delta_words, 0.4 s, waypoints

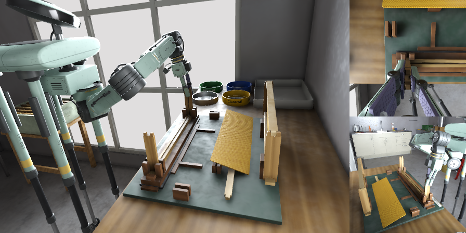R 27 346 1037, 20 98 -7, -32 0 -95, 8. Base. Camera 514, -4 41 91, 99 10 0

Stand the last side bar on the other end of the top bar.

R down 2 tipaway 0 open 22 B500500500
